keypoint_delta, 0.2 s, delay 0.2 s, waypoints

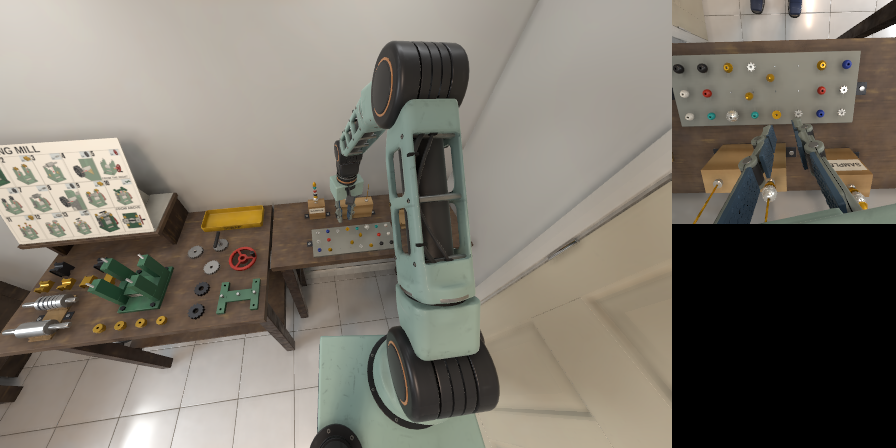R 33 644 548, 0 100 1, -93 0 -36, 26. Base. Camera 734, 0 79 62, 100 0 0

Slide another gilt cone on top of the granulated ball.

R447534410494501497503501500 B500500500
